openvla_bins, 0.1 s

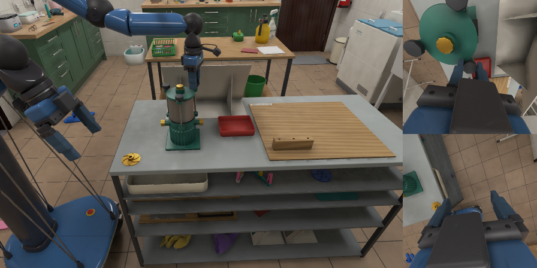R -278 15 580, 44 75 49, -11 59 -80, 94. L -27 -201 985, 1 80 59, 30 -57 77, 30. Base. Camera 682, -1 -80 -59

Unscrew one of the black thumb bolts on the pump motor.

128 128 128 128 128 128 255 128 128 128 128 128 128 118 128 128 128
